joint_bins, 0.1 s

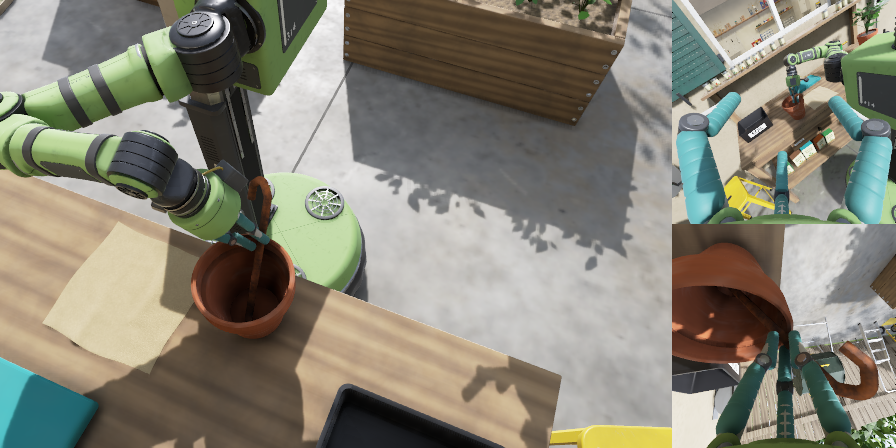R joints 96 136 -77 137 -67 82 147, 229 -410 162, 38 23 -90, -58 82 -4, 15. L joints 72 25 -20 89 -44 88 -30, 397 53 450, -42 -91 -7, -91 41 4, 102. Torso joints 746. Camera 481 -711 853, -18 46 -87, 93 37 0

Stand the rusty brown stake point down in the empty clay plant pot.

128 128 128 128 128 128 128 0 128 128 128 128 128 128 128 255 128
